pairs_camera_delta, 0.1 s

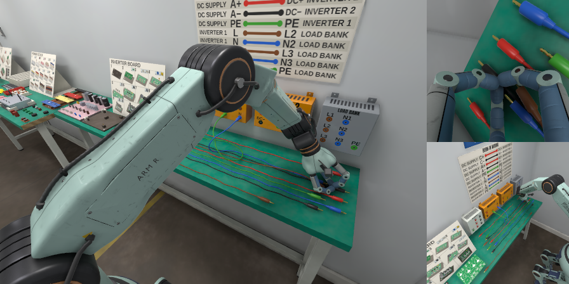R 383 146 637, 57 80 18, -63 29 71, 1, tips 0 -7 130, 9 3 133, -9 3 133. Camera 519, -6 -81 -58

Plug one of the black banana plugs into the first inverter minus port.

position x=+1 y=+2 z=+1 rotation rx=-0.2 ry=+0.0 rz=+0.0 grip=-1 thumb thumb_x=+0 thumb_y=+6 thumb_z=-3 index index_x=-14 index_y=-6 index_z=-11 middle middle_x=+13 middle_y=-6 middle_z=-11
